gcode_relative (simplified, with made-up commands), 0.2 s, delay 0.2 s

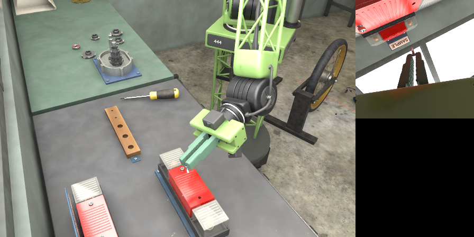R 1035 195 1096, 94 -25 -22, 29 94 18, 7. Base. Camera 1406 380 1566, -68 -36 -64, -47 88 0

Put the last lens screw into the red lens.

G91 G1 X1.7 Y7.1 Z-21.6 A-2.3 B0.0 C1.6 S0.5
